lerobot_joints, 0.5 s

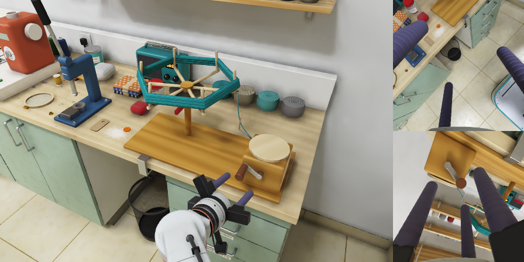R joints 119 77 37 119 -14 49 17, 685 -414 901, 92 -8 -38, -34 32 -89, 64. L joints 98 86 110 140 74 69 2, 501 199 1125, 62 -47 -63, -62 -79 -2, 116. Torso joints 679. Camera 227 -542 1452, 70 36 -61, 45 -89 0
{"right_j1.pos": 118.9, "right_j2.pos": 77.3, "right_j3.pos": 36.6, "right_j4.pos": 119.2, "right_j5.pos": -13.6, "right_j6.pos": 48.7, "right_j7.pos": 16.6, "right_grip.pos": 56, "left_j1.pos": 97.7, "left_j2.pos": 86.3, "left_j3.pos": 109.9, "left_j4.pos": 140.4, "left_j5.pos": 74.4, "left_j6.pos": 69.2, "left_j7.pos": 2.3, "left_grip.pos": 100, "t1.pos": 679.0}

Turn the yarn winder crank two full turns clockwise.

{"right_j1.pos": 104.2, "right_j2.pos": 71.2, "right_j3.pos": 40.7, "right_j4.pos": 111.6, "right_j5.pos": -50.1, "right_j6.pos": 57.9, "right_j7.pos": 30.3, "right_grip.pos": 56, "left_j1.pos": 97.7, "left_j2.pos": 86.2, "left_j3.pos": 109.9, "left_j4.pos": 140.4, "left_j5.pos": 74.5, "left_j6.pos": 69.2, "left_j7.pos": 2.3, "left_grip.pos": 100, "t1.pos": 678.4}
